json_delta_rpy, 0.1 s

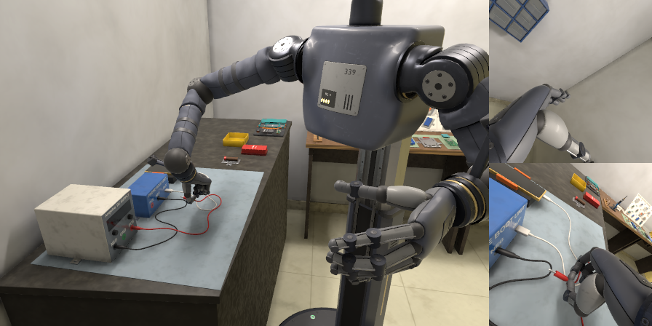R 345 -377 40, 2 -4 -100, -87 -50 0, 0, tips 17 39 106, 19 51 108, 7 45 64, -10 42 57, -22 41 52. L 488 306 379, 60 -80 -5, -78 -60 16, 96, tips 15 12 123, 21 -106 124, 4 -106 125, -13 -107 122, -28 -104 102. Base. Camera 792 524 603, -54 -74 -39, -80 60 -2

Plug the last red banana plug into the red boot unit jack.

{"right": {"position": {"x": 9.3, "y": 2.8, "z": -3.5}, "rotation": {"roll": 0.1, "pitch": -0.4, "yaw": 2.5}}}
